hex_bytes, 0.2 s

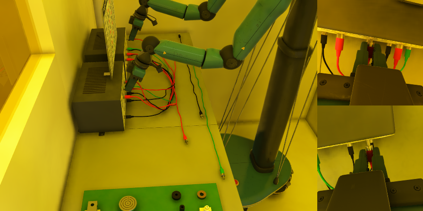R -164 771 1580, -39 92 -2, -5 0 100, 12. L -145 773 1099, -46 89 -3, -6 0 100, 12. Base. Camera 895, -1 62 78, 100 2 0

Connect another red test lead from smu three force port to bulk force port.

7FD7FB806800800800EE9800800800800800800EED800800800
